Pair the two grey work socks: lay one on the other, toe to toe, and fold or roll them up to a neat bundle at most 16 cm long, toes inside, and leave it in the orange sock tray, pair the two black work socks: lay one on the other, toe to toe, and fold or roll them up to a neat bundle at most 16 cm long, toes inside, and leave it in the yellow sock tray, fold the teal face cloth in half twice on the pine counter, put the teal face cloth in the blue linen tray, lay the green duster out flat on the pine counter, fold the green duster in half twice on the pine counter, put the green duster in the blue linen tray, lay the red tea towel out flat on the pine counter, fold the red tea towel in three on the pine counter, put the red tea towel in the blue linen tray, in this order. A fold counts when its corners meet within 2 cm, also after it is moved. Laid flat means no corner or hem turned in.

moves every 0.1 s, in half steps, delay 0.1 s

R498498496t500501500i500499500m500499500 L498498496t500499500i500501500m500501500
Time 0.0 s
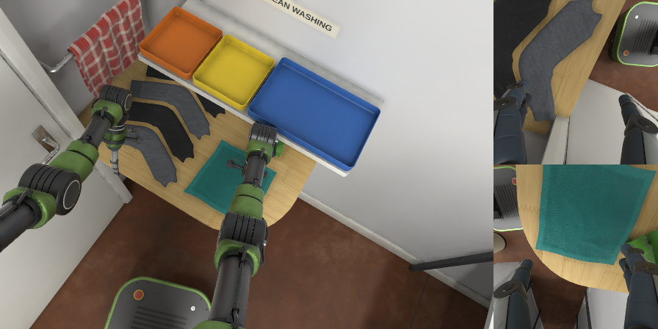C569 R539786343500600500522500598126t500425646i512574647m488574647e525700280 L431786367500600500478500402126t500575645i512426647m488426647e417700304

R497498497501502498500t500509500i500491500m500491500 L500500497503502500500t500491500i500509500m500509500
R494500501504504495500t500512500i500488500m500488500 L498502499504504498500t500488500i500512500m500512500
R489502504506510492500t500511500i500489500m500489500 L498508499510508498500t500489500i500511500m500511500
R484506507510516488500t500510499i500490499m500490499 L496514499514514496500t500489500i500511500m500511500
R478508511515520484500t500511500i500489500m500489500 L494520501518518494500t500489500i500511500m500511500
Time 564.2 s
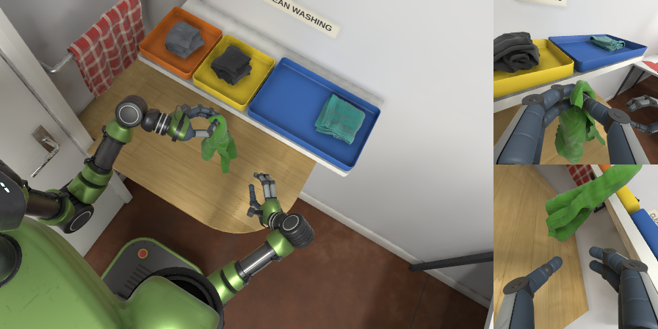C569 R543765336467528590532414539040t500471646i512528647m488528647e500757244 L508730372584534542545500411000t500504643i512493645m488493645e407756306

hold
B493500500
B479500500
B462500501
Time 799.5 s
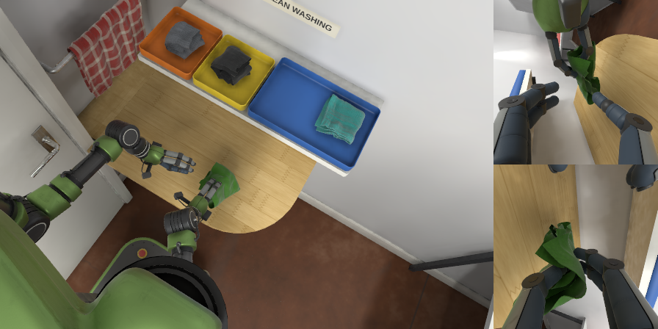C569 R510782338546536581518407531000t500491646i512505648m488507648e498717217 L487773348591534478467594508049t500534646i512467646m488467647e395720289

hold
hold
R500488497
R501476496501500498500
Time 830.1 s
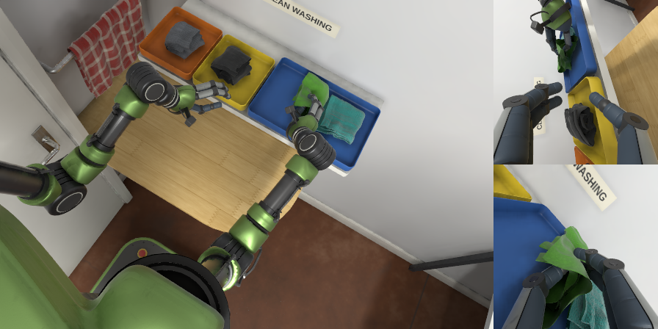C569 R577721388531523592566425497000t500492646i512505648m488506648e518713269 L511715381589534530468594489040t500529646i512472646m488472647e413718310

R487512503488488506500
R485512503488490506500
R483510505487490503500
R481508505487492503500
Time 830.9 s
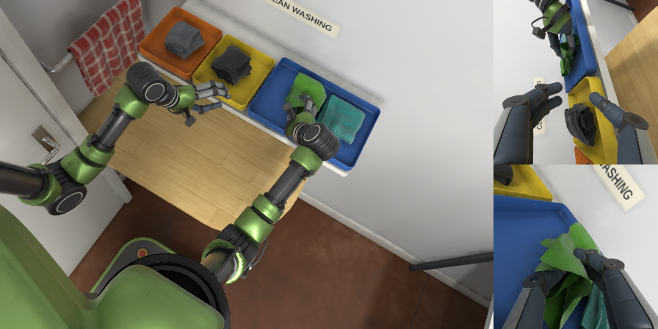C569 R572725390519537591569429515000t500492646i512505648m488506648e521711275 L511715381589534530468594489040t500529646i512472646m488472647e413718310

R483502505490494502500
R487500503493494502500
R492500501
hold
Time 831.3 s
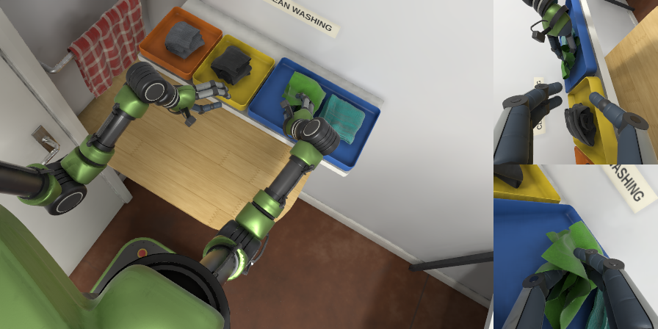C569 R570726391516541590569431520000t500492646i512505648m488506648e522710277 L511715381589534530468594489040t500529646i512472646m488472647e413718310

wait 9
R500498497498500499500
R501500496
R504500495494498498500
R508502494491496498500
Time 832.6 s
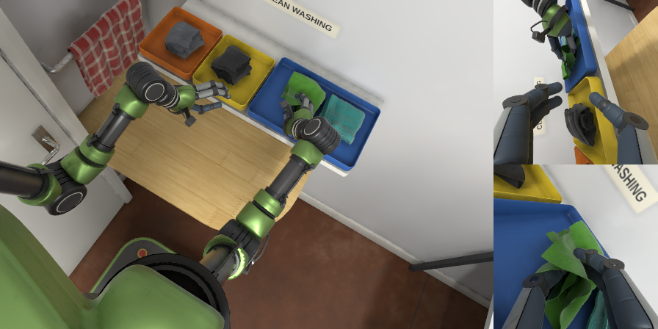C569 R570726390515542589569431521000t500492646i512505648m488506648e522709277 L511715381589534530468594489040t500529646i512472646m488472647e413718310

R511502493488494498500
R512504492487492497500
R513506490486492499500
R513506490484492497500
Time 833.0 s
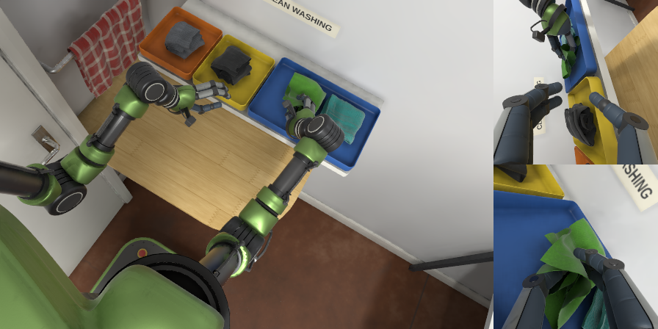C569 R571727390514546588568431526000t500492646i512505648m488506648e524708279 L511715381589534530468594489040t500529646i512472646m488472647e413718310

R513504490485494496500
R513506490484494495500
R512506492484494495500
R513506493484494495500
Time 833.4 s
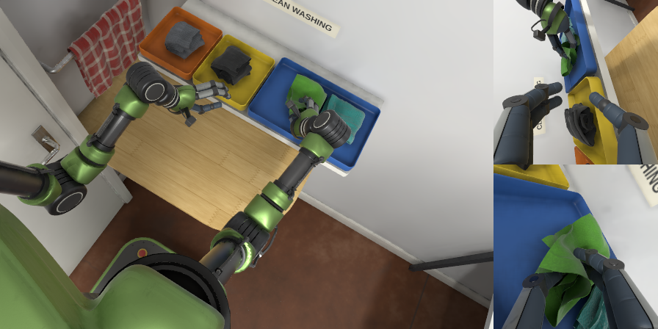C569 R574728388511554583565433535000t500492646i512505648m488506648e527705282 L511715381589534530468594489040t500529646i512472646m488472647e413718310

R511506493484494495500
R509504495485494496500
R508504496488496496500
R505504497491496498500
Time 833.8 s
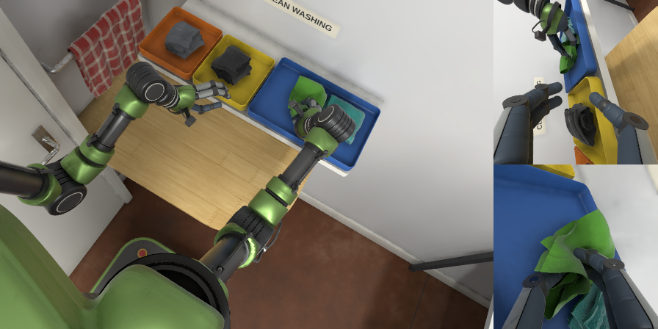C569 R576729387510560580562434542000t500492646i512505648m488506648e529703284 L511715381589534530468594489040t500529646i512472646m488472647e413718310

R503502497494498498500
hold
hold
hold
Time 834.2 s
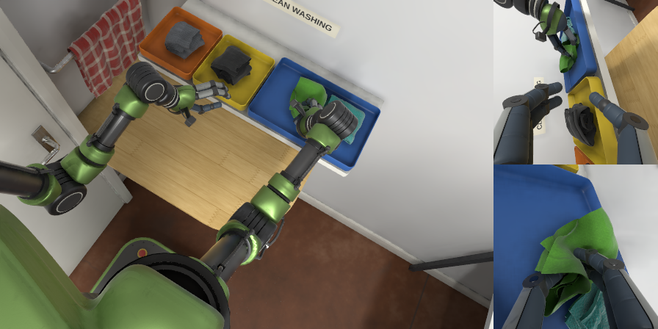C569 R577730387509563577561435546000t500492646i512505648m488506648e530702285 L511715381589534530468594489040t500529646i512472646m488472647e413718310

R498498499502500501500
R497498500502498504500
R494498501502498507500
R490496502504496511500
R489496504506494512500
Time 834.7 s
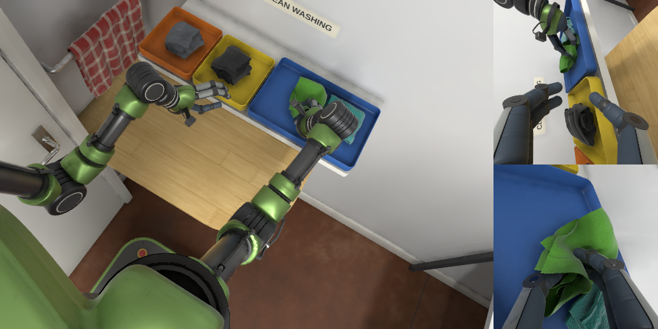C569 R576730387507563578562436546000t500492646i512505648m488506648e530702286 L511715381589534530468594489040t500529646i512472646m488472647e413718310

R488494506507492513500
R488494506506492515500
R485496506506492515500
R485496506506492512500
